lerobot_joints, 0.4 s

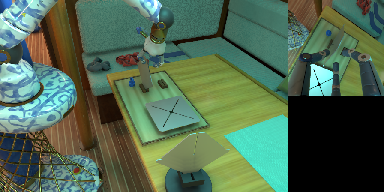R joints -46 42 -15 87 42 64 -32, 407 394 195, -32 34 -88, 73 68 0, 38, tips 0 -27 146, 23 14 147, -23 14 147. Torso joints 519. Camera 728 -428 684, -31 73 -61, 92 39 0
{"j1.pos": -45.8, "j2.pos": 42.0, "j3.pos": -14.7, "j4.pos": 86.9, "j5.pos": 42.4, "j6.pos": 64.2, "j7.pos": -31.7, "grip.pos": 27, "thumb_x.pos": 0.0, "thumb_y.pos": -27.2, "thumb_z.pos": 146.4, "index_x.pos": 23.4, "index_y.pos": 13.8, "index_z.pos": 146.9, "middle_x.pos": -23.1, "middle_y.pos": 13.7, "middle_z.pos": 147.0, "t1.pos": 518.7}

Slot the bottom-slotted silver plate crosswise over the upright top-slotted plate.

{"j1.pos": -46.5, "j2.pos": 43.7, "j3.pos": -13.3, "j4.pos": 89.1, "j5.pos": 43.7, "j6.pos": 60.0, "j7.pos": -32.9, "grip.pos": 18, "thumb_x.pos": 0.0, "thumb_y.pos": -23.3, "thumb_z.pos": 146.4, "index_x.pos": 19.9, "index_y.pos": 11.3, "index_z.pos": 146.9, "middle_x.pos": -19.7, "middle_y.pos": 11.3, "middle_z.pos": 146.9, "t1.pos": 518.8}
